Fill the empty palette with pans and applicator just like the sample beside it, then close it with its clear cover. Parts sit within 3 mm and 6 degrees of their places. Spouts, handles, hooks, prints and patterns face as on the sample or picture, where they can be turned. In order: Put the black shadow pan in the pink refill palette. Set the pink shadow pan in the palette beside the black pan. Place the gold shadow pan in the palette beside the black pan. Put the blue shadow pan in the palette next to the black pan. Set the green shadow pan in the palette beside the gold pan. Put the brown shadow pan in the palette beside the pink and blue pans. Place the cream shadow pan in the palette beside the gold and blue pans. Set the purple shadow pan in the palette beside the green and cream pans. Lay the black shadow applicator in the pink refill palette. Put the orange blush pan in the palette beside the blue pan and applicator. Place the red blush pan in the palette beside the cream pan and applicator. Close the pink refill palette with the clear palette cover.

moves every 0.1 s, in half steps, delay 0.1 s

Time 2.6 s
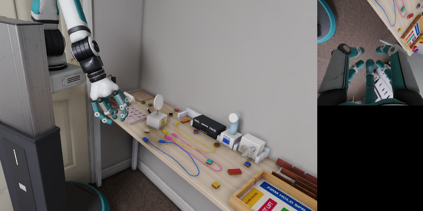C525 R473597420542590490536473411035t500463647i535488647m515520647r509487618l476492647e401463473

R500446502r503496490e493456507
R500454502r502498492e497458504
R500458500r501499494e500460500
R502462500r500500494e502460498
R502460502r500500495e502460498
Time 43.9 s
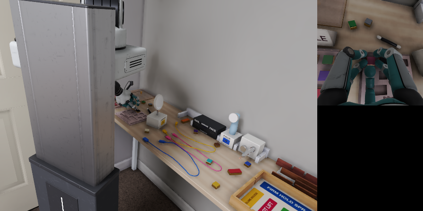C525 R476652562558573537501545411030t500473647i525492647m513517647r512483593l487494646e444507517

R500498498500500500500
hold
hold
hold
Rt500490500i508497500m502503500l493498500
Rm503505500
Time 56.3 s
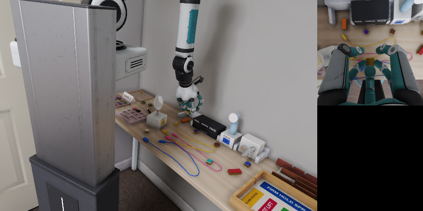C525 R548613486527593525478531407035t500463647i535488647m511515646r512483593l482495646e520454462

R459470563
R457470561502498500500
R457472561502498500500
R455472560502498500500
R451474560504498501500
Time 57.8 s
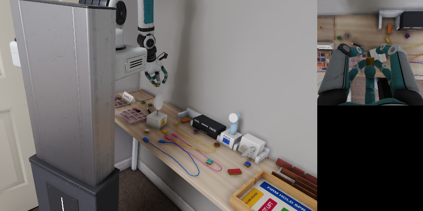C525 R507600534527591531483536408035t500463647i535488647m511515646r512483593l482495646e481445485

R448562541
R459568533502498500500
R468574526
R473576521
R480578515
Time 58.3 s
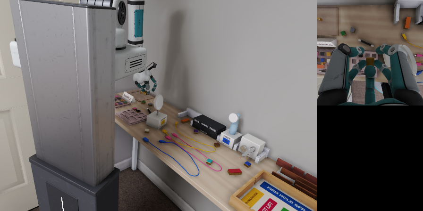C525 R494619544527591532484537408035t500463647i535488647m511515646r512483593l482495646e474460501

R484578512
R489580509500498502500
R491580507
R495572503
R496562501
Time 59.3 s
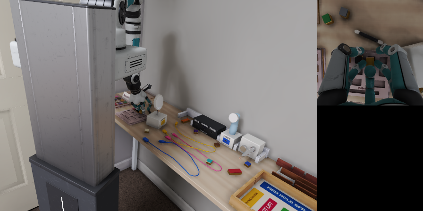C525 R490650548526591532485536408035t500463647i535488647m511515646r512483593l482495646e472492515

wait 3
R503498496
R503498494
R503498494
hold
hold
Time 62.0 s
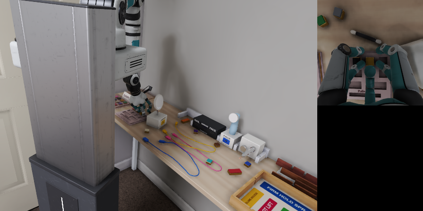C525 R491652548527591530479537409039t500463647i535488647m514520646r512483593l478494646e472494516

Rm501500500l504501501
hold
Rl502500500
hold
hold
R500490498
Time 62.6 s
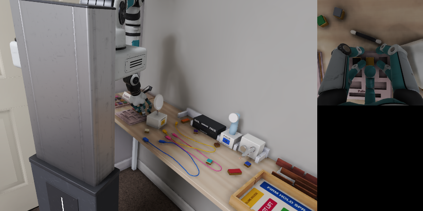C525 R491652548527591530479537409040t500463647i535488647m516521646r512483593l481494647e472494516

R500480498m500501500
R500472498
R502462498
R504440499
R508420499
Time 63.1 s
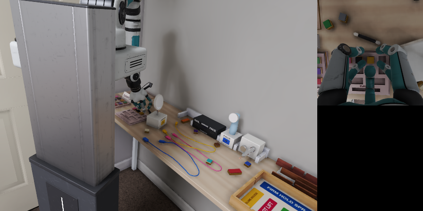C525 R491645548527591531479537409040t500463647i535488647m516522646r512483593l481494646e472489515

R512410498502500498500
R516410498
R521410497
R527410496500500498500
R536410491
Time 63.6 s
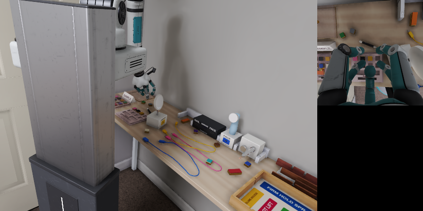C525 R495622548528591532479538410040t500463647i535488647m516522646r512483593l481494646e473468506

R544412486500500498500
R556418475500500498500
R565424465501500496500
R575436456503500496500
R578450450503500496500
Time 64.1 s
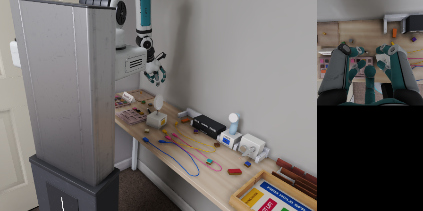C525 R509600542530590533480539410040t500463647i535488647m516522646r512483593l481494646e479449490

R578466446
R576478446501502496500
R572488445503502494500
R570496445503500494500
R568504443503500494500
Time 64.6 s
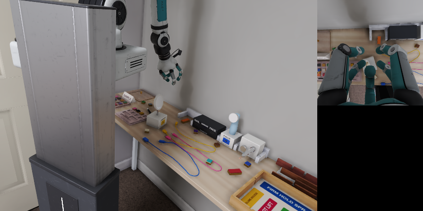C525 R529593529533588534481542411040t500463647i535488647m516522646r512483593l481494646e489442478

R566508443503500494500
R564514442503500494500
R562518442503502492500
R561522442503502492500
R561524440505500493500
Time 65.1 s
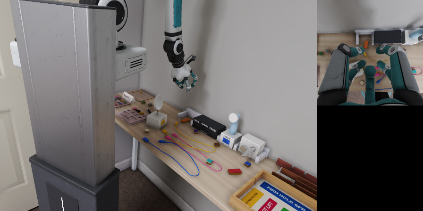C525 R547596514538585536483545412040t500463647i535488647m516522646r512483593l481494646e502445471

R559526439505500493500
R557528439503500492500
R555528441503500492500
R555528439503500492500
R553526437503500492500
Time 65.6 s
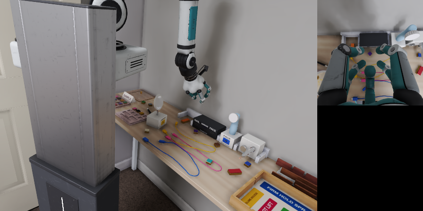C525 R563604498543581540487549414040t500463647i535488647m516522646r512483593l481494646e517452464

R551524434503502492500
R549524434503502494500
R548524432503500494500
R546524430503500494500
R544524427503500494500
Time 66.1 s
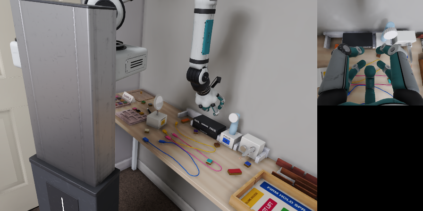C525 R577611481548577542489552415040t500463647i535488647m516522646r512483593l481494646e530461451

R543528425503500496500
R541534423503500494500
R539540419503502494500
R537544418503502494500
R540548417503500494500
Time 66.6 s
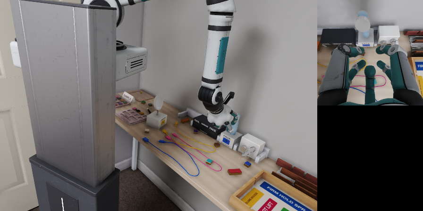C525 R589621460551574544491555417040t500463647i535488647m516522646r512483593l481494646e540472434

R538552414505500493500
R538556414505500493500
R535558418503500492500
R530554427503502494500
R524548441503502494500
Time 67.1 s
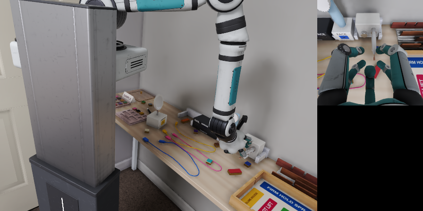C525 R600636438555569547495559419040t500463647i535488647m516522646r512483593l481494646e545491414

R518536460
R509524477500500498500
R503512490
R501506496
hold
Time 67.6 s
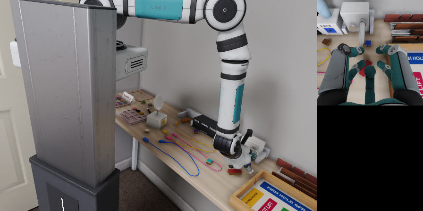C525 R603643430557567548496560420040t500463647i535488647m516522646r512483593l481494646e545502406

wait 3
R498498502
R495498503
R495498503
hold
hold
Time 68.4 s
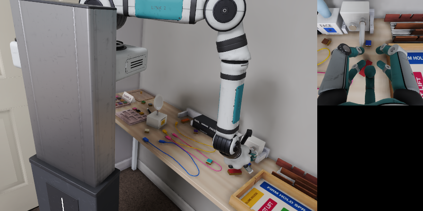C525 R603644430557567548496560420040t500463647i535488647m516522646r512483593l481494646e545502406

Rt500480500m496494501l493498500
Rt500474502
Rt500474501m495494500l492497500
Rt500474498m497496499l494498500
Rt500474495
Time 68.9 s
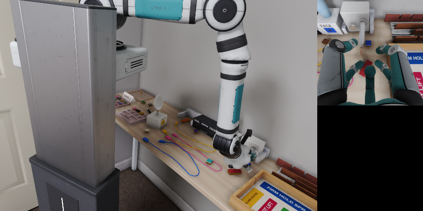C525 R603644430557567548496560420053t500437648i535488647m512516647r512483593l474492646e545502406

Rt500474494
Rt500476492
Rt500482493
Rt500486494
Rt500490495
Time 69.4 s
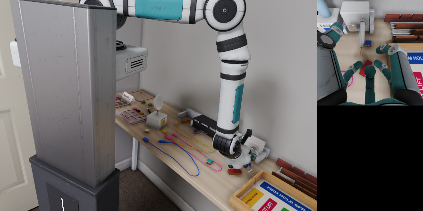C525 R603644430557567548496560420076t500401639i535488647m511515647r512483593l471491646e545502406

Rt500492496
Rt500493496
R500500502t500493497
R505508507502502498500t500494497
R512516514t500494496
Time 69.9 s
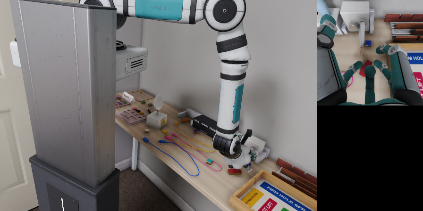C525 R603644430557567548496560420085t500388633i535488647m511515647r512483593l471491646e546502406

R521522523500504498500t500493495
R532522531500504498500t500493495
R536524535t500494496
R538522533t500495496
R534518531t500498498
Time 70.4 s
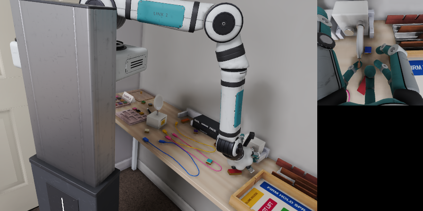C525 R611650437559566547495561421091t500379626i535488647m511515647r512483593l471491646e547510412

R528514528
R523510521500502498500t500501500
R516508516t500500499
R511504510t500499499
R505502507
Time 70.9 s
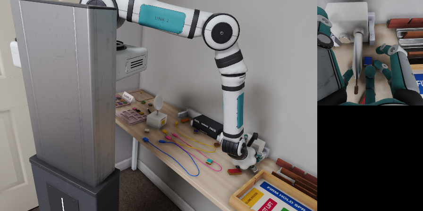C525 R618654443560565547495561421090t500381628i535488647m511515647r512483593l471491646e548516418

R502502502
hold
hold
R498496500
hold
hold
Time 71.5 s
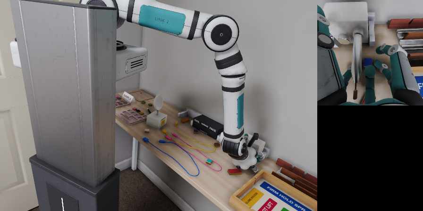C525 R619655444560565547495561421093t500376624i535488647m511515647r512483593l471491646e548517419

Rm496495500l506502500
hold
hold
hold
Rm499498499
Rm499497499l502501500
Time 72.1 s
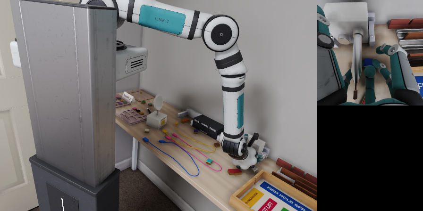C525 R619655444560565547495561421089t500376624i535488647m508511647r512483593l476492647e548517419

Rm498496498l503501500
Rm497496498l504501500
Rm496497498l505501499
Rl505502498
hold
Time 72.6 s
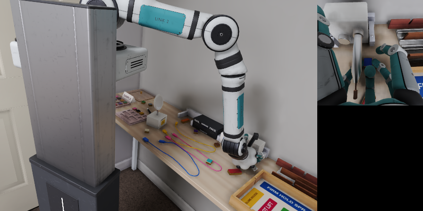C525 R619655444560565547495561421088t500376624i535488647m508509647r512483593l477492648e548517419

hold
R496496499
R494494497
R487490490
R478488483
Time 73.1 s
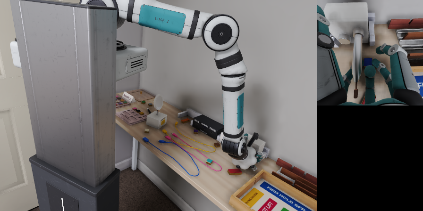C525 R619654444560565547495561421088t500376624i535488647m508509647r512483593l477492647e548517418

R467484475
R462478469
R457474464
R455470463
R458468466
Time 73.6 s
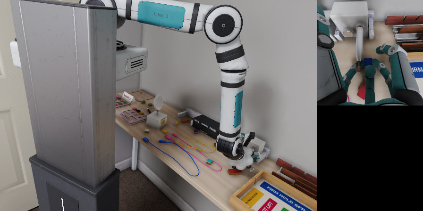C525 R611650437560565546495561421088t500376624i535488647m508509647r512483593l477492647e547510412

R466468471
R478480483
hold
hold
hold
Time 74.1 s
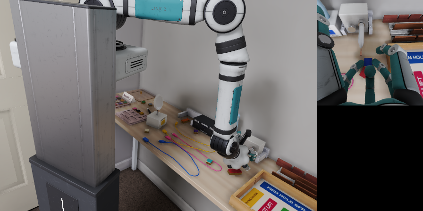C525 R603644430560565547495561421088t500376624i535488647m508509647r512483593l477492647e546503407

R498490502
R495476503
R494458511
R491444525500500502500
R481436552497498504500
